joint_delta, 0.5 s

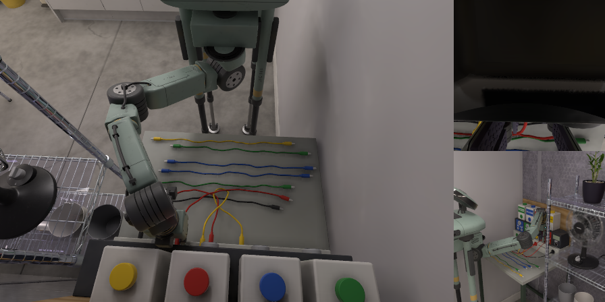R joints 52 105 -75 82 101 -103 31, 788 -94 138, 7 0 -100, 2 -100 0, 22. Torso joints 572. Base. Camera 865 54 802, -45 -4 -89, -6 100 -2

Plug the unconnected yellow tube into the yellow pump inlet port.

R568510551610547482478501 B500500500
